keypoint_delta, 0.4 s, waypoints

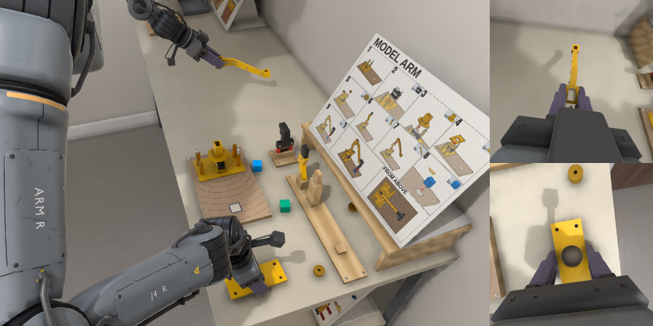R 29 771 405, 33 94 12, 35 0 -94, 55. L -81 646 1105, 73 67 13, 18 0 -98, 22. Base. Camera 793, 0 71 70, 100 -1 0

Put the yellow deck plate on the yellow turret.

R490447536503501490496501509 L500500500497500521505500478 B500500500
